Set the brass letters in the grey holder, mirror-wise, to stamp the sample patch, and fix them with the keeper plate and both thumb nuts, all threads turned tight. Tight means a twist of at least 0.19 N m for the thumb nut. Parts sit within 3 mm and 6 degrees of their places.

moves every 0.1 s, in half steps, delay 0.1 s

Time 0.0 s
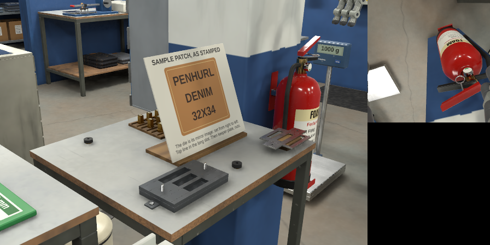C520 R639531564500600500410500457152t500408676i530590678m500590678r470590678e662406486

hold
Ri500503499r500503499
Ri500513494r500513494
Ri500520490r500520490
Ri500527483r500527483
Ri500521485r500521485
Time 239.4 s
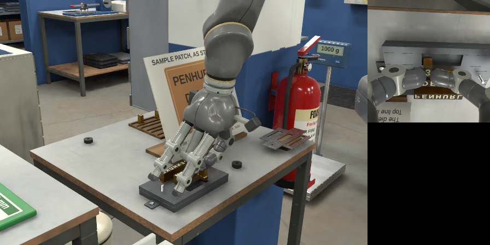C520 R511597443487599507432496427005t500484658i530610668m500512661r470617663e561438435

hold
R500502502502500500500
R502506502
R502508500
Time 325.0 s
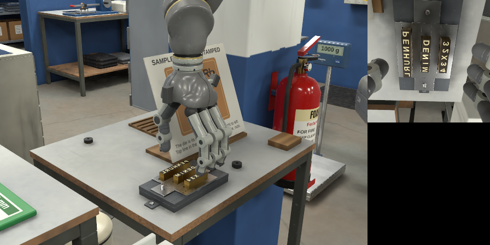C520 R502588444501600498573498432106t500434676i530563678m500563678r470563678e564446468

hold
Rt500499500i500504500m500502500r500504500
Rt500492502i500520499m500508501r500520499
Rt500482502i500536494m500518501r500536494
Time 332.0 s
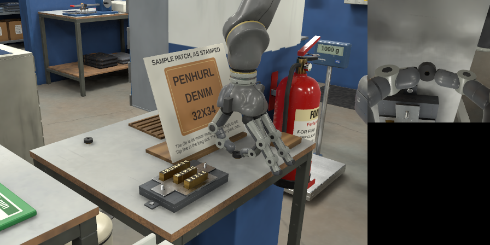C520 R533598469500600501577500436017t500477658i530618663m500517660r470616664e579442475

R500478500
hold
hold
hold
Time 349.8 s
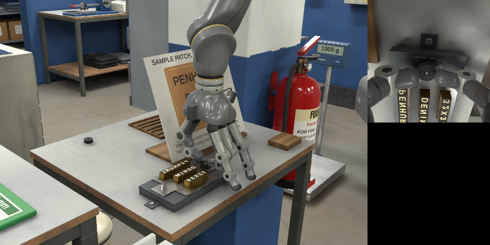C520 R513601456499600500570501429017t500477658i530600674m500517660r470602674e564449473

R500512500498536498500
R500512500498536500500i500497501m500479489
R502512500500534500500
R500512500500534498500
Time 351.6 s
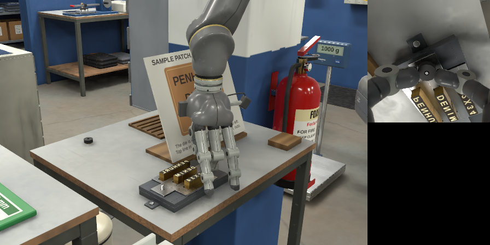C520 R513601456500600500530500405017t500477658i530595676m500517660r470603674e562448469

Rt500496500m500504500
Rt500495500i500505497m500507500r500505497
Rt500499500i500516491m500505500r500509495
Ri500517491r500513491
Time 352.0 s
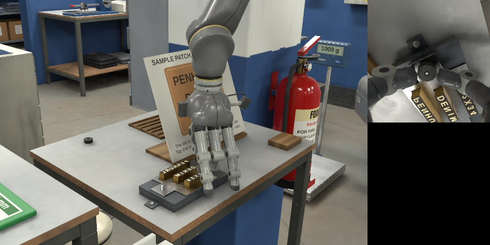C520 R513602456500600500530500405026t500473658i530598675m500522660r470603674e562448469

Ri500516490r500516488
Ri500514490r500511492
Ri500511491r500511491
Ri500508494
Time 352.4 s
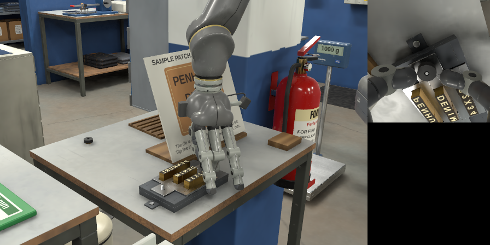C520 R513602456500600500530500405027t500473658i530619662m500524660r470619662e562448469

hold
Rr500502498
hold
R500502500500496500500r500501499
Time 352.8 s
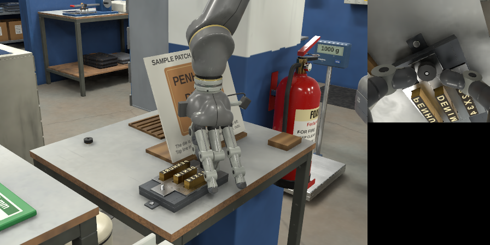C520 R513602456500600500530500405027t500473658i530624657m500524660r470624657e562448469

R502504500500482500500
R502506500500470500500
R502502500500468500500
R502498500500468500500
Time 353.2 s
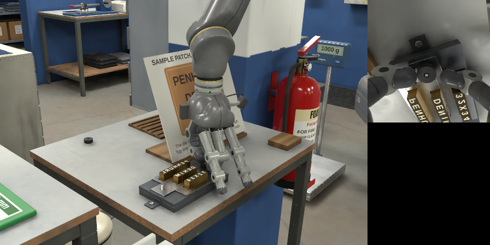C520 R513602456500600500547500412027t500473658i530624657m500524660r470624657e562449470

R502498500500466500500
R500498502500466500500
R500498500500468500500
R500498500500468500500
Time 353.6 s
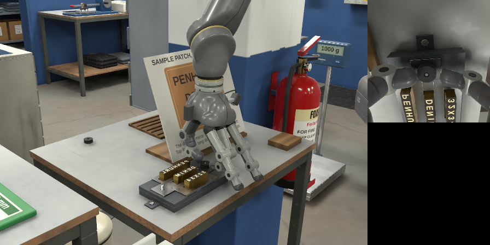C520 R513602456500600500569500427027t500473658i530624657m500524660r470624657e564449473

R500498500500466500500
R500496500500466500500
R502498502500468500500
R502498500500474500500
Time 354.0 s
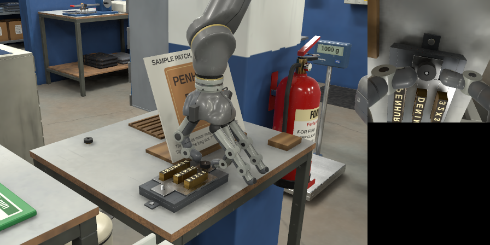C520 R513601457500600500585500448027t500473658i530624657m500524660r470624657e565450475

R500498500500486500500
hold
hold
Rt500503500m500497500
Rt500505500m500495500
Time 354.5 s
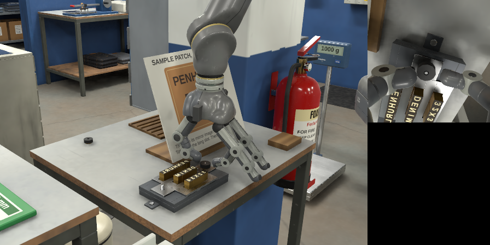C520 R513601457500600500588500453026t500474658i530624657m500523660r470624657e565450476

Rt500505500m500495500
Rt500501500m500495500
Rt500498500m500495500
Rm500495500
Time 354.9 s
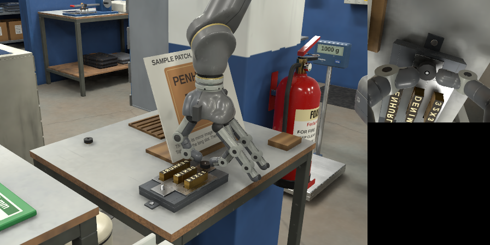C520 R513601457500600500588500453018t500476658i530624657m500517660r470624657e565450476

Rm500495500
Rt500502499m500498499
Rt500506498i500497502m500493496r500496503
Rt500510495i500494505m500487491r500493506
Rt500513493i500493506m500480487r500492506
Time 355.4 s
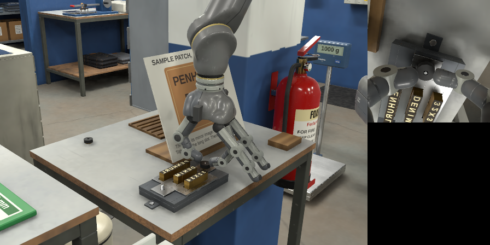C520 R513601457500600500588500453017t500476658i530622659m500516661r470622659e565450476

Ri500492506r500492506
Rt500514493i500492506m500478487r500492506
R500504500i500492506r500492505
R500510500i500492505r500492505
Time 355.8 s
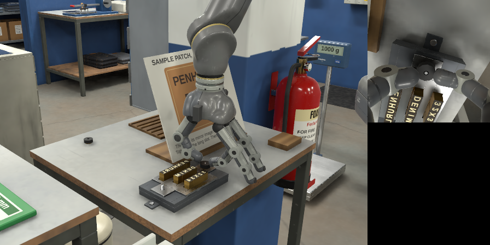C520 R513601457500600500588500453016t500476658i530613666m500516661r470612666e565450475

R500512500500510500500i500492505r500492505
R500514500500524498500i500492505m500478487r500492505
R498514500500530498500i500492504r500492505
R498512498500532500500m500479488r500492504
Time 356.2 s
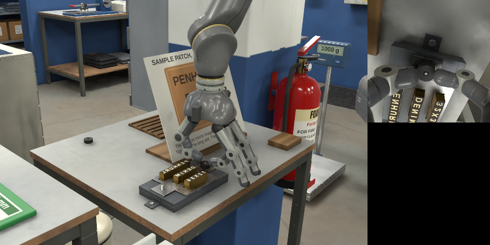C520 R513601457500600500582500443016t500476658i530603672m500516660r470602673e564450474

R498510498500534500500
R498510500498532498500i500495502r500496502
R498510500498532498500
R498510500500534500500
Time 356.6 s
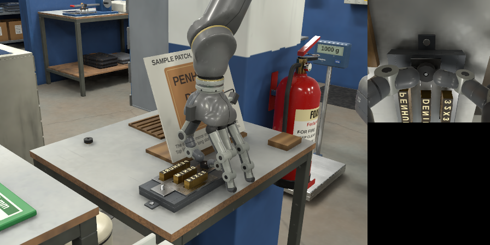C520 R513602456500600500566500425016t500477658i530596675m500516660r470596676e563449472

R498508500500534500500
R498508500500532498500
R500510500500522498500
hold
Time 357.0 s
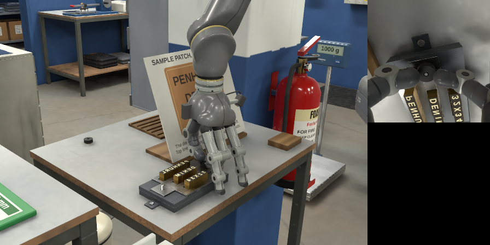C520 R513602456500600500548500412016t500477658i530595676m500516660r470595676e562448470

hold
R498500500500500500500
hold
hold
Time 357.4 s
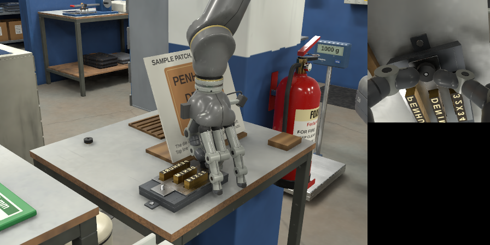C520 R513602456500600501547501412015t500477658i530595676m500516660r470595676e563448470

hold
R500500500500500500500
hold
hold
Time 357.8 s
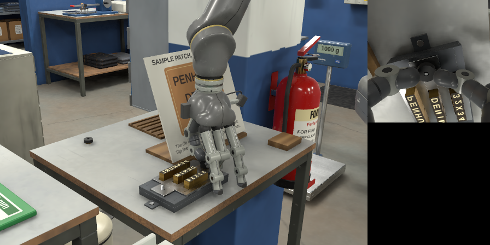C520 R513601456500600501548501412016t500477658i530595676m500516660r470595676e563448469

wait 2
Rt500508496m500488494
Rt500501500m500499500
Rt500499500m500501500
Rt500497500m500503500
Rt500495500m500504500
Rt500495500i500507497m500507500r500507497
Rt500499500i500518490m500506500r500517491
Ri500520488r500521487
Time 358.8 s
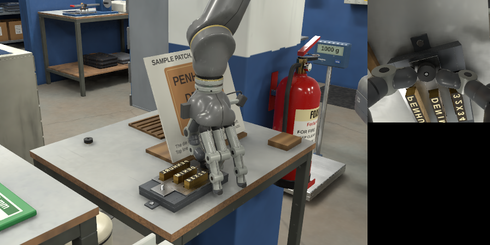C520 R513601456500600501547501412025t500472658i530599675m500521660r470599675e563448470

Ri500518488r500518488
Rt500501500i500513491
Ri500509493r500508493
Rr500505495
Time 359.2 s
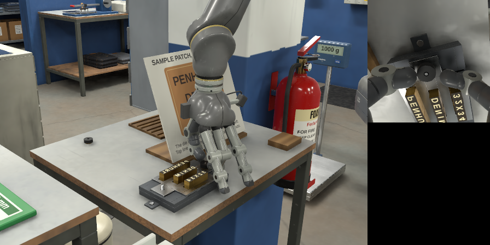C520 R513601456500600501547501412027t500474658i530621660m500524660r470620661e563448470

Rr500504496
Ri500501499
Ri500501499
R498492500500502500500
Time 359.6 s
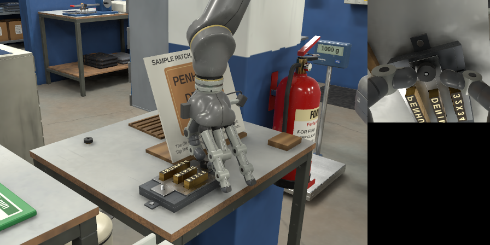C520 R513602456500600501547501412027t500474658i530624658m500524660r470624657e563448470

R496478498498506500500
R488468494498512500500
R474466487500524498500
R455470478500532498500
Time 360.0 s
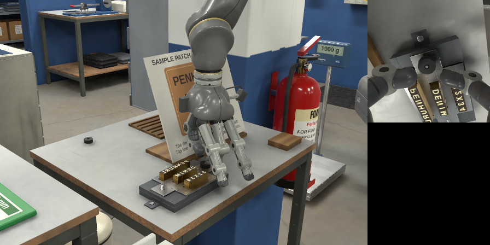C520 R511596455500600500541500409027t500474658i530624657m500524660r470624657e565445468

R445480474498534500500
R443488474498534500500
R441492478498534500500
R439494480498534500500
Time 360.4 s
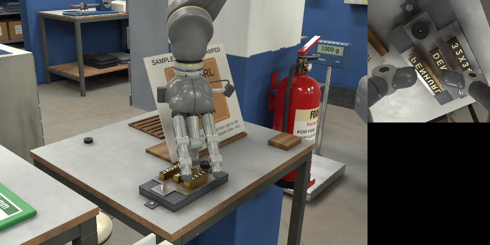C520 R499592450500600499515499401027t500474658i530625657m500524660r470624657e559447464

R439496484500534500500
R440496490500534500500
R438496496498534502500
R438496506498534502500
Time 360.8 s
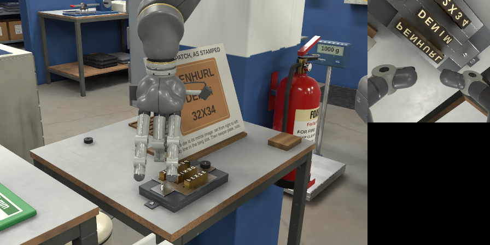C520 R485591447500600498488498401027t500474658i530625657m500524660r470624657e552452462

R438498514500534500500
R441498522500534500500
R445498530498534502500
R451500540498534502500
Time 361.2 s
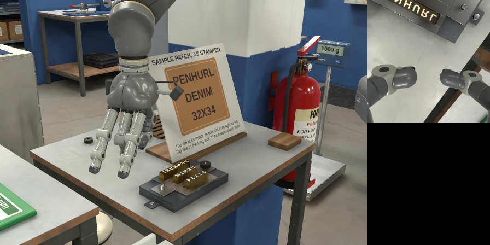C520 R471590451500600497462497408027t500474658i530625657m500524660r470624657e546458462

R454500544500532502500
R456500546500534502500
R460502547500534502500
R462502553500534502500
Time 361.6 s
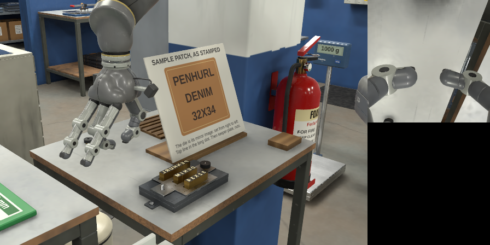C520 R461591461498600497438497421027t500474658i530625657m500524660r470624657e541463463

R464502551498534502500
R464502553500534502500
R466502555500534502500
R468502553500534502500
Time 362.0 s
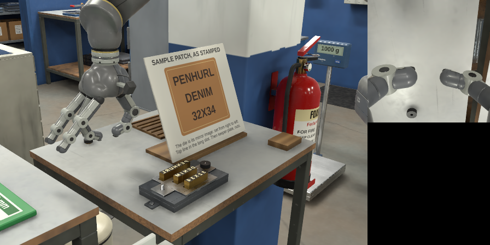C520 R453591473497600497420496441027t500474658i530625657m500524660r470624657e538470466

R468504555500534502500
R468506555500534502500
R468506553500534502500
R468506553500534502500
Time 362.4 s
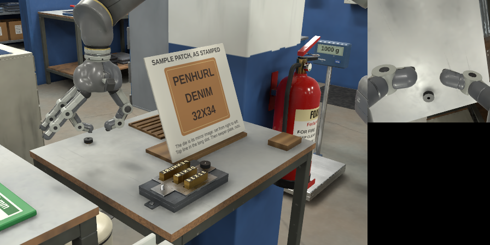C520 R446592485495600498407495465027t500474658i530625657m500524660r470624657e534478468

R468506553500534502500
R468510555502534502500
R468514553502534502500
R474522547500530502500
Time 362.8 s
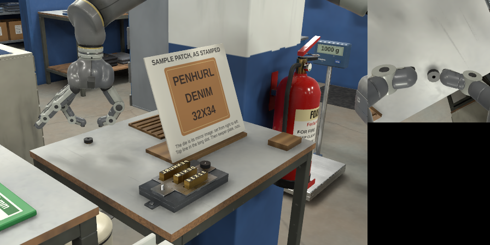C520 R439594497494600499401494491027t500474658i530625657m500524660r470624657e529490469

R479534539500526502500
R485538525502518502500
R492534510502508502500
R498524502
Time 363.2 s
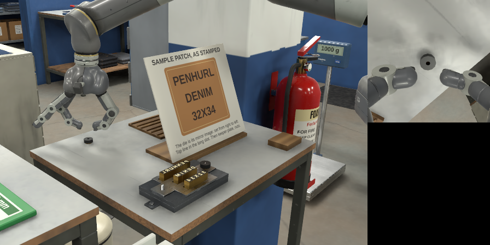C520 R435601504494600500401494508027t500474658i530625657m500524660r470624657e526501470

R500512502
hold
hold
hold
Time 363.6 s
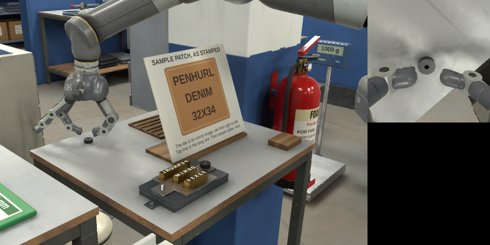C520 R435604505493600501401493508027t500474658i530625657m500524660r470624657e526502470

R500508500
R500518498
R500520498
R500514500
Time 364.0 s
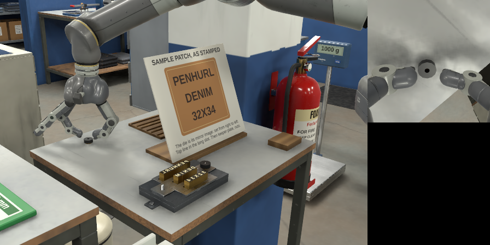C520 R435607504493600501401493508027t500474658i530625657m500524660r470624657e526503470

hold
hold
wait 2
Rt500505500m500495500
R500500500
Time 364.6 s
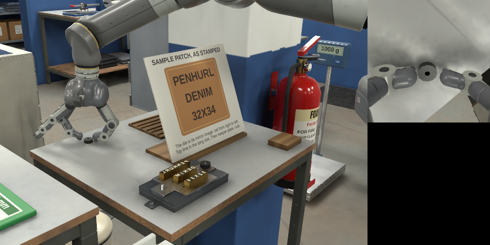C520 R435607505493600501401493508025t500475658i530625657m500523660r470624657e526504471

Rm500495500
Rt500504500m500495500
Rm500495500
Rt500499499m500499499
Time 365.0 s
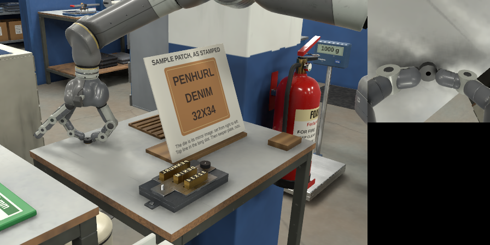C520 R435607505493600501401493508016t500479659i530625657m500518661r470624657e526504471

Rt500500499i500497503m500498498r500497503
Ri500494505r500496504
Rt500502499m500497499r500495504
Rr500494505
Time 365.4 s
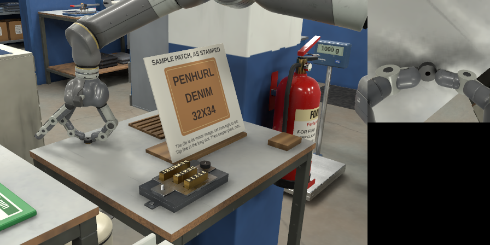C520 R435607505493600501401493508016t500478658i530619662m500518660r470621660e526504471

Ri500496503r500495504
Rr500496503
hold
hold
R500496500
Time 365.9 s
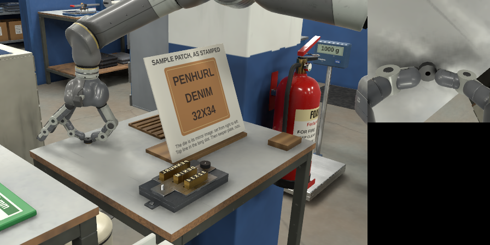C520 R435607505493600501401493508016t500478658i530616664m500518660r470615665e526504471

R500488500
R500476500
R500460500
R500454500
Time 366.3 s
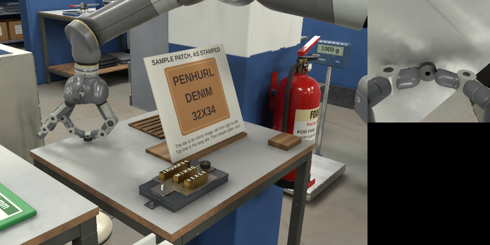C520 R435604505493600501401493508016t500478658i530616664m500517660r470615665e526500470

R502456500
R502470500
R500486500
hold
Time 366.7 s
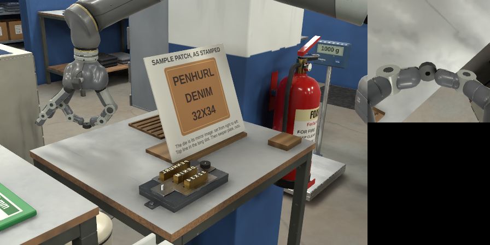C520 R435595505493600501401493508016t500478658i530616664m500517660r470615665e527496470

hold
hold
R508486488
R519476473e518446499
